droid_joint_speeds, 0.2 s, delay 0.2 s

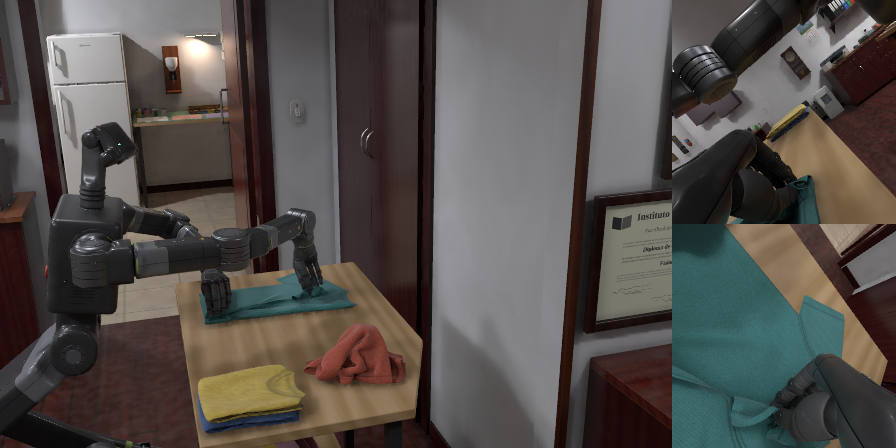R joints 97 -3 -89 42 90 -75 -50, 632 30 28, 18 -42 -89, 0 90 -43, 0, tips 13 43 124, 23 50 126, 2 49 126, -13 47 121, -27 49 110. L joints 68 47 -83 124 103 -21 -43, 339 -37 27, 0 -57 -82, 1 82 -57, 0, tips 16 -39 124, 22 -52 126, 5 -50 127, -13 -47 121, -27 -49 110. Torso joints 179. Base. Camera 210 -1874 834, 25 92 -30, 96 -27 -3

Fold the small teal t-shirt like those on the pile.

[0.02, 0.03, 0.01, 0.01, 0.01, -0.02, -0.02, 1.00, 0.000, 0.000, 0.000, 0.000, 0.000, 0.000, 0.000, 0.000, 0.000, 0.000, 0.000, 0.000, 0.000, 0.000, 0.000, 0.07, -0.06, -0.04, -0.01, -0.09, 0.03, 0.14, 1.00, 0.000, 0.000, 0.000, 0.000, 0.000, 0.000, 0.000, 0.000, 0.000, 0.000, 0.000, 0.000, 0.000, 0.000, 0.000, 0.000, 0.000, 0.000, 0.00]
